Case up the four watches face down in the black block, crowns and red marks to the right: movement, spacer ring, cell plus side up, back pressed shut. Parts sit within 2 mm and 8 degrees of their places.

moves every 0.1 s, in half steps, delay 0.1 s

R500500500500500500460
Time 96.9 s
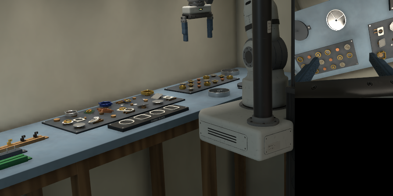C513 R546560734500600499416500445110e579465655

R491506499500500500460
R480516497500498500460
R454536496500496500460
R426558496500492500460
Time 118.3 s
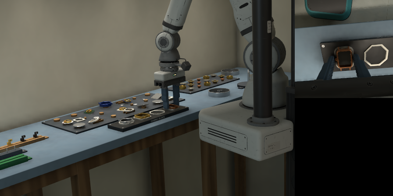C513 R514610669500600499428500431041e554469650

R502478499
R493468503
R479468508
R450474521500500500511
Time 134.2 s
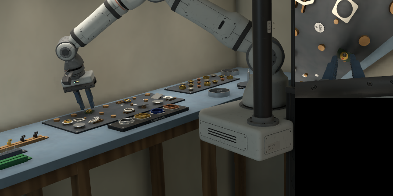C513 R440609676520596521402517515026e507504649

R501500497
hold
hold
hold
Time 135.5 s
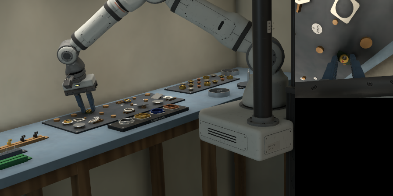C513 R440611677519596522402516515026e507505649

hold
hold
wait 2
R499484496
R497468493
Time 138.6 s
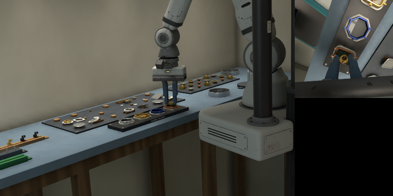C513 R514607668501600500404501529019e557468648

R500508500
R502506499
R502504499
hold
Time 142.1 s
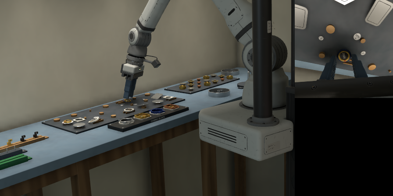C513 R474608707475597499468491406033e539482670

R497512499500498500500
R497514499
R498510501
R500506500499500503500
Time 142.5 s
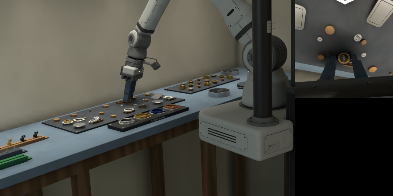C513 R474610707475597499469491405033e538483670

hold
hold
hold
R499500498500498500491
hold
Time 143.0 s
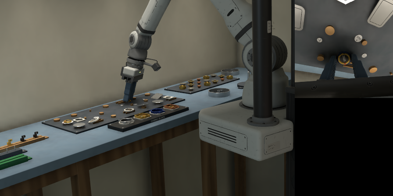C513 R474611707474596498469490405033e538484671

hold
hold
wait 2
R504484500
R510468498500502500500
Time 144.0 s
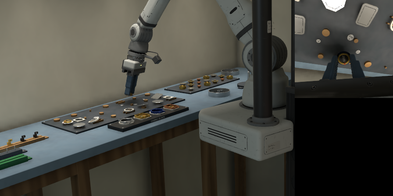C513 R476603701476597499453487412026e543478665

R501494401483578489500
R501498399483580489500
R499500402483582489500
R501500399485582489500
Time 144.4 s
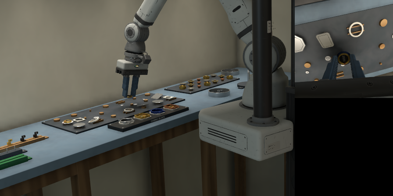C513 R477602683482598500418485445026e543475657

R501500399488582490500
R501500399488582490500
R501500401490582491500
R501500401492582490500
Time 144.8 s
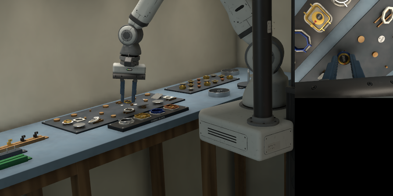C513 R476602663490599500401490501026e542474647

R501502399492584490500
R499506402495582491500
R500512410496574491500
R501514423497564493500
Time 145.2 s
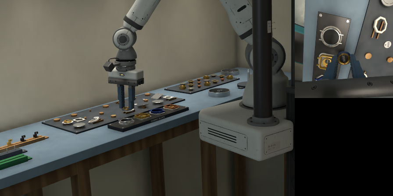C513 R476603643497600501416497555026e540474638

R500514444498548494500
R500514466499530496500
R499510485499514498500
R500506496
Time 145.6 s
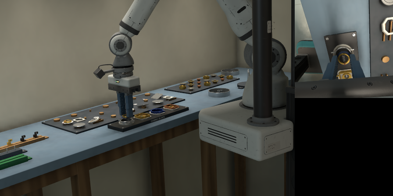C513 R476606633501600501436500577026e537476633

hold
R500500500498500501500
hold
hold
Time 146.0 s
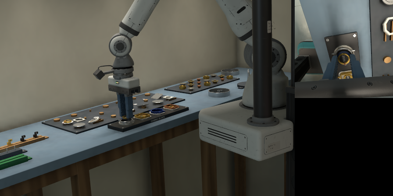C513 R476606632501600500437501578026e536476633

R500504500
R500510500
R500510500
R500508500
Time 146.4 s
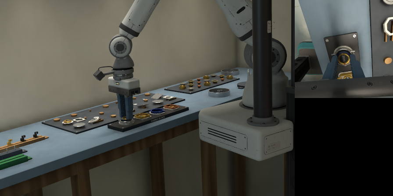C513 R476608633501600500437501578026e535477633

hold
R500502500
hold
hold
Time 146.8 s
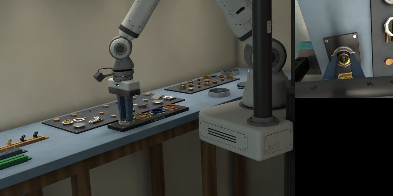C513 R476608633501600500437501578026e535477633

R500500500500502500505
hold
hold
hold
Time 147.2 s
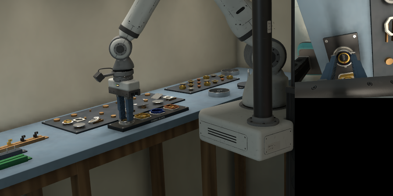C513 R476609633501600500438501578031e534477633

R500494500
R500482500
R492474501
R478474504
R451480512500500500503
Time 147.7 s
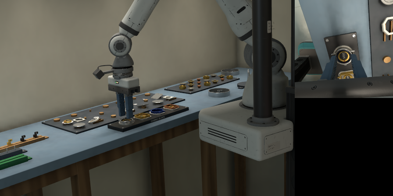C513 R476606633501600500438501578031e536476633

R418486520
R395494527
R387498528
R388500527
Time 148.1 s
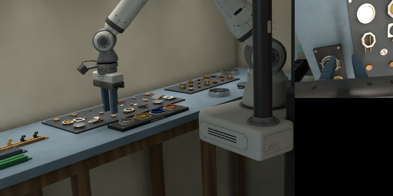C513 R461602636501600500438501578034e529481635

R390502526
R394510525
R404516523
R425518517
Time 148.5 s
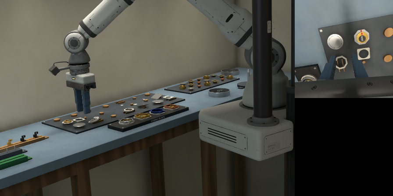C513 R438603642501600499438501578034e515493637

R450518510
R472514506
R488508502
R498504501
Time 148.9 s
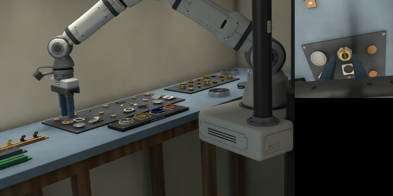C513 R427607645501600499438501578034e507503639

hold
hold
hold
R500506500
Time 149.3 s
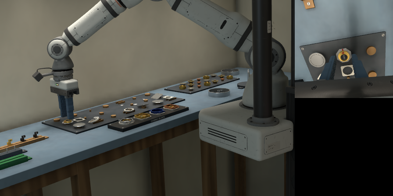C513 R426608645501600500438501578034e507503639

R500512500
R500514500
R500510500
R500506500
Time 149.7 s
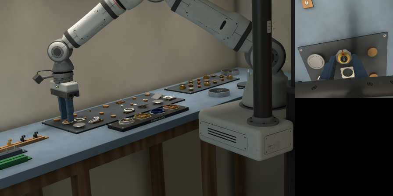C513 R426610645501600500438501578034e506504639

R500504500
hold
R502502499500500500491
hold
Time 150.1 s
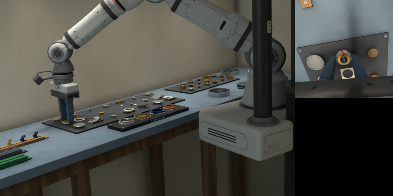C513 R426611645501600500438501578034e506504639

R500500500
hold
hold
hold
R500484500
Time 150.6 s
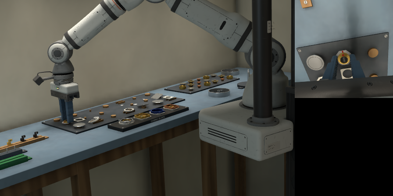C513 R426611645501600500438501578026e506504639

R502468499500498500500
R509460501500488500500
R522464502500474500500
R543474507500450500500
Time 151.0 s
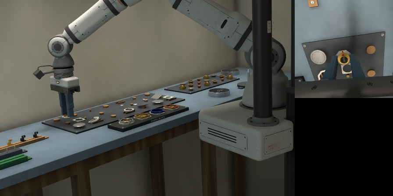C513 R428605645501600500433501574026e508502639

R561484509500430500500
R571494512500418500500
R571498512500414500500
R571500512500414500500
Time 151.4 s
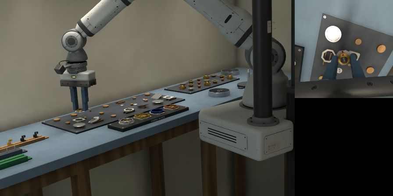C513 R440602647501600500406501534026e516493640

R571498512500414500500
R571500512502414499500
R571500512502414499500
R570500510501414497500
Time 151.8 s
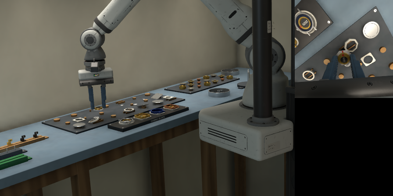C513 R454602649500600500404500474026e525485640

R570498510499414498500
R571500512499414498500
R571500512500414500500
R571500512500414500500
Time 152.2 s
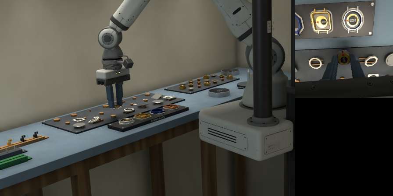C513 R469602651501600499436500423026e533478641

R571500512500414500500
R571500512502416499500
R571500512502416499500
R570502510499414498500
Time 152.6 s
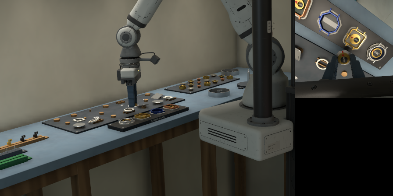C513 R483602653500600500491500400026e542473642

R568506511499414498500
R562510511500422500500
R555514509502434499500
R539514507502452499500
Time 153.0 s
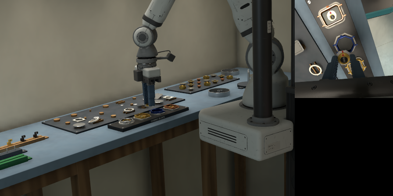C513 R497604655500600499546499411026e550470642

R525514503500470500500
R511510502500486500500
R505506502
R500504500
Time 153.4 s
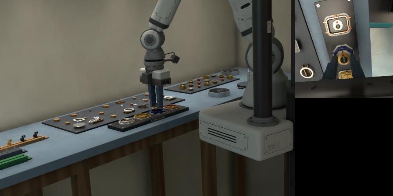C513 R502606656501600500563499422026e551469643

hold
hold
hold
R500504500
R500508500
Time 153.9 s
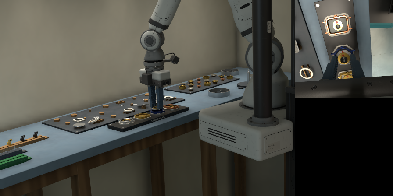C513 R501607656501600500562499422026e550470643

R500510500
R500506500
R500504500
hold
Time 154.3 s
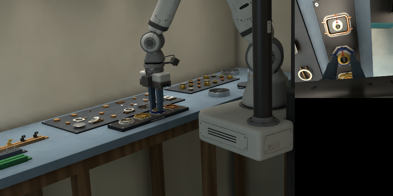C513 R501608656501600500562499422026e549470643

hold
hold
R500500500499500498505
hold
R500500500500500500500
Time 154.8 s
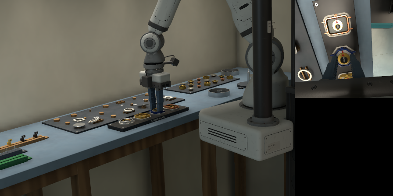C513 R501608656501600500562499422026e548470644

hold
hold
hold
hold
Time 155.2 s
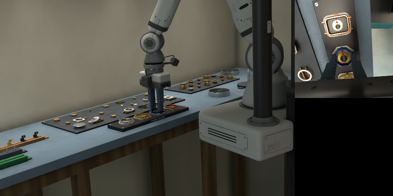C513 R501608656501600500562499422031e548470644

hold
R500494500
R500482500
R499472503500506500500
R491472505500516500500
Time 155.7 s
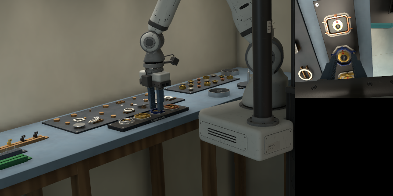C513 R501607656501600500562499422031e550470643

R481478512500534500510
R466486517500556500500
R459494522500572500500
R453498524500578500500
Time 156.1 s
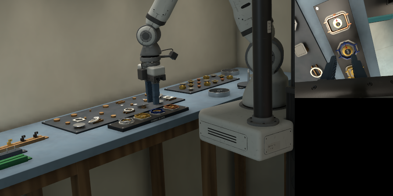C513 R498602658501600500543499410032e551469643

R454500526500578500500
R456500525500578500500
R456502525500580500500
R453504524500580500500
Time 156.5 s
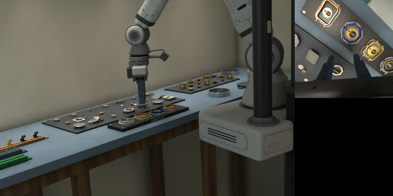C513 R488602663501600499489499401041e545472646

R457508523501574502500
R463514520501566502500
R471518515500552500500
R478520510500536500500
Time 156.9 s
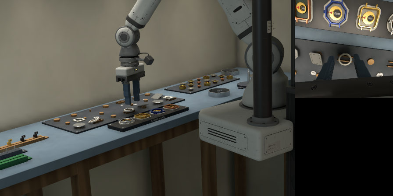C513 R480604668501600499440500420041e539476649

R489516506500520500500
R495510504
R500504500
hold
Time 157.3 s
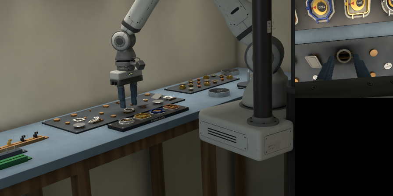C513 R477607670501600499427500432041e535479651

hold
R500500500
hold
R500504500
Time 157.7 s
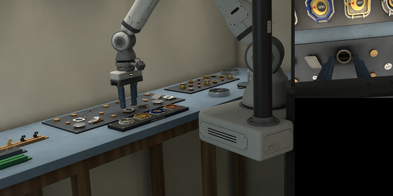C513 R477608670501600499427500431041e535479651

R502508499
R502512499
R500512500
R500508500
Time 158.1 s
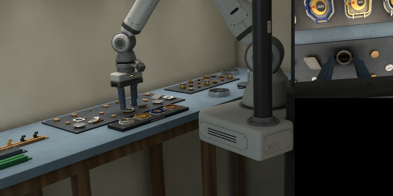C513 R477609670501600499427500431041e534479651

R500504500
R500502500
hold
R500500500500500500491
